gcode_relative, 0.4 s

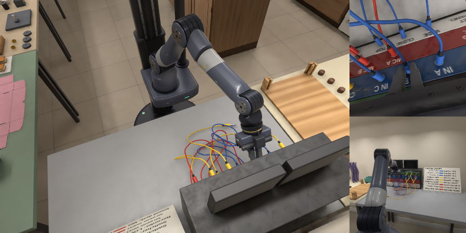R 723 128 153, 56 -1 -83, 3 100 0, 12. Base. Camera 927 -212 886, -56 16 -82, 36 93 -6

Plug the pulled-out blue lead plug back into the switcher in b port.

G91 G1 X-4.9 Y0.2 Z-0.6 A0.1 B-0.1 C0.4 S26.2
M100 (base) 0.4 0.0 0.0
